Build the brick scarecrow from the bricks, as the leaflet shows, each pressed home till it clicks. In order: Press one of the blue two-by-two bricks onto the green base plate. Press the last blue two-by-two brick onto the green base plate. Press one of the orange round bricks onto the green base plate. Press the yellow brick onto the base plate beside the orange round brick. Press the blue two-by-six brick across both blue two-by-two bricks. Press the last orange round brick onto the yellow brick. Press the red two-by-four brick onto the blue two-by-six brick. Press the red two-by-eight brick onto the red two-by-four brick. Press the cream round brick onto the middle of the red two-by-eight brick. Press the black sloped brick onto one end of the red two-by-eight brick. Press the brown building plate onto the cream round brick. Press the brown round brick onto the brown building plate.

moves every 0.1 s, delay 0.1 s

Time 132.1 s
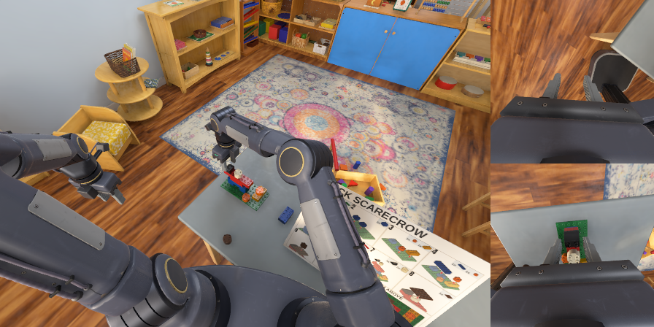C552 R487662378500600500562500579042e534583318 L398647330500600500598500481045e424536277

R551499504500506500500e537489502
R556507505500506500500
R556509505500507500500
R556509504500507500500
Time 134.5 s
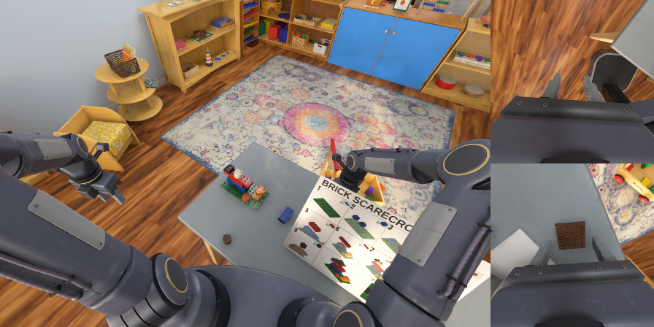C552 R592683352500600500590500543078e599567298 L398647331500600500598500481045e424536278

hold
R500499499
hold
R499504499
R498513498
R498518498
R500515498
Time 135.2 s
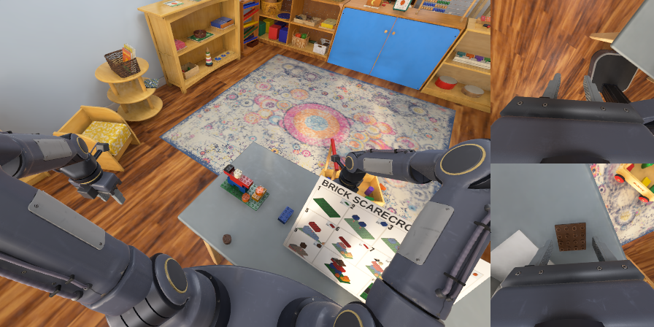C552 R592686352500600500590500543078e599569300 L398647331500600500598500481045e424536278

R500509499
hold
hold
R500499499500500500471
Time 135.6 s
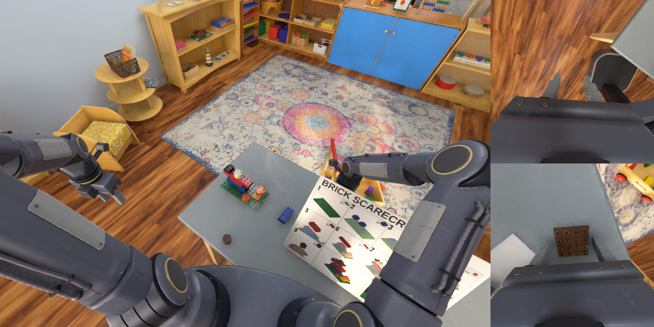C552 R591690352500600500590500543078e599572301 L398647331500600500598500481045e424536278

hold
hold
hold
hold
hold
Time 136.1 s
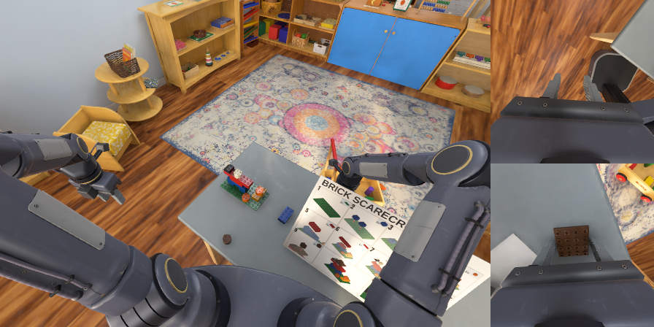C552 R591690352500600500590500543063e599571301 L398647331500600500598500481045e424536278

R500498499
R501491499
R498483501
R488475506500498500500
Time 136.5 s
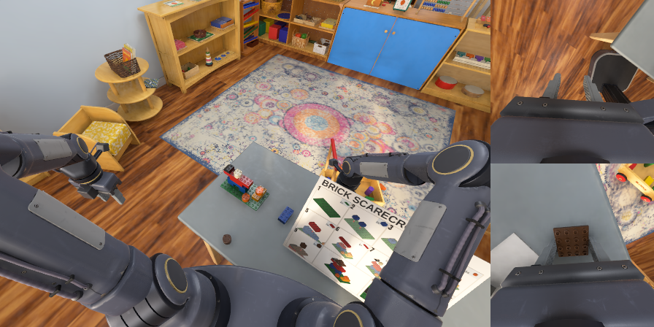C552 R592689352500600500590500543063e599571301 L398647331500600500598500481045e424536278

R476472511500495500500
R464473517500493499500
R457478521500492500500
R453481524500492500500
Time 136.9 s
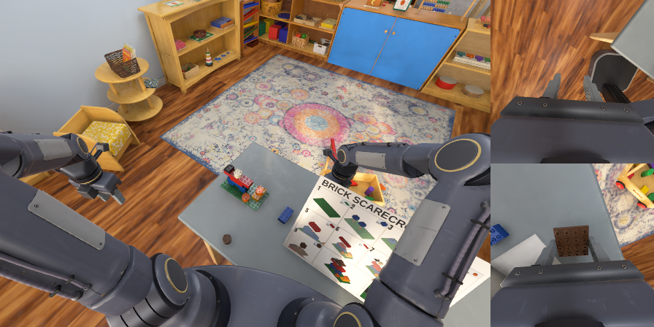C552 R582678357500600500588500548063e594565301 L398647331500600500598500481045e424536278

R452483525500492500500
R452485526500492500500
R452487525500492500500
R451488520501492500500
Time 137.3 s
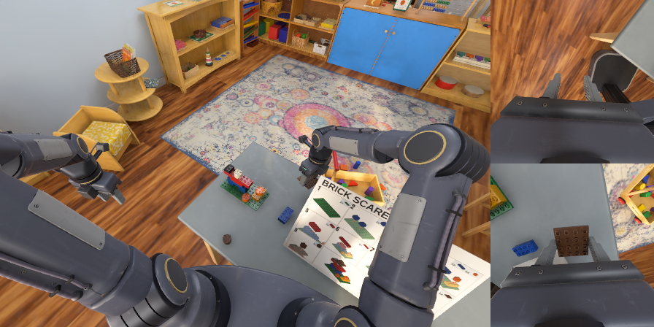C552 R562671367500600500581500558063e583566307 L398647331500600500598500481045e424536278

R448488514501492501500
R447487507500492501500e474506510
R446487502500492500500e473504508
R446487498500491500500
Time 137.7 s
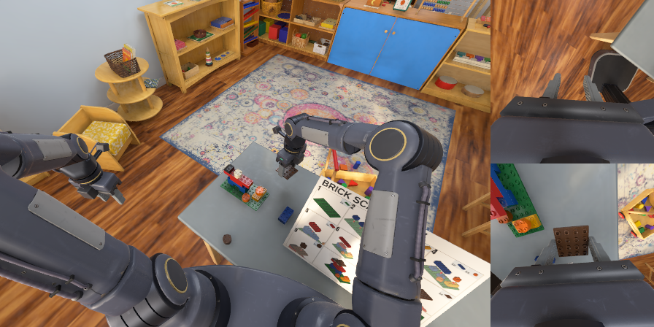C552 R541666374500600500574500567063e571569312 L398647330500600500598500481045e424536277

R445487495501491500500
R446488493500492500500
R446487493500493500500
R448488492500494501500
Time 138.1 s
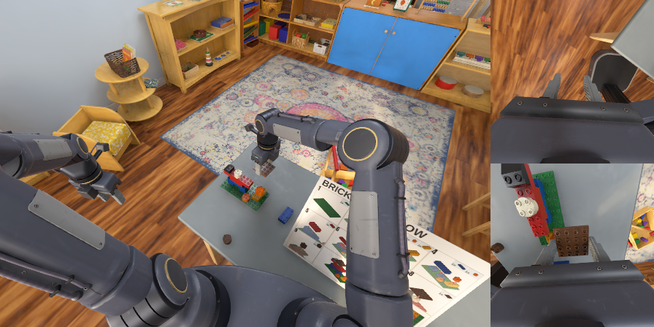C552 R518661373500600500565500576063e558569314 L398647330500600500598500481045e424536278

R453491492
R465498494
R476505496
R489509498
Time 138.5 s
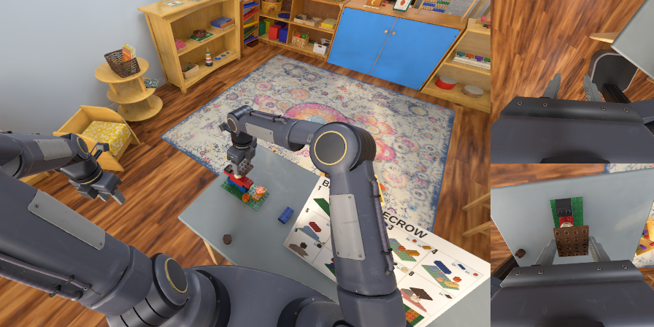C552 R498658370500600500561500579063e546571315 L398647330500600500598500481045e424536278

R497510499
R501508499
R502505499
R501502499
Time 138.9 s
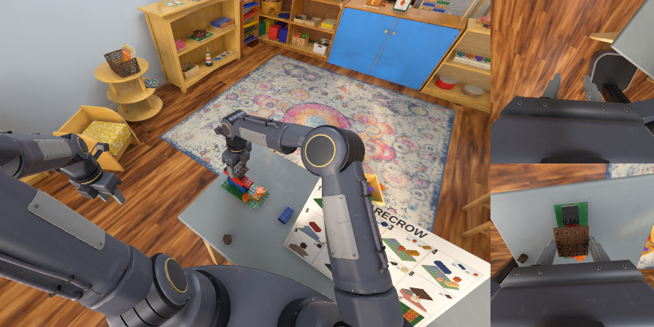C552 R495662370500600500561500579063e544574316 L398647330500600500598500481045e424536277

hold
hold
hold
R501501499
R501503499
